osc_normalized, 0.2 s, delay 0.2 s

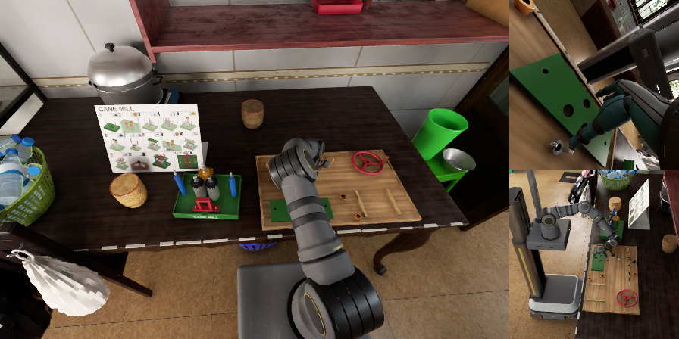R 426 -61 793, -1 20 -98, -100 1 1, 60, tips 13 -9 104, 13 89 104, 5 37 61. Base. Camera 15 154 1543, 61 -4 -79, -7 -100 0

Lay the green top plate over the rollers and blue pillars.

[0.000, 0.003, -0.002, 0.000, 0.000, 0.000, -0.23, 0.001, 0.059, -0.008, 0.000, -0.062, -0.007, 0.000, 0.000, 0.000, 0.000, 0.000, 0.000]
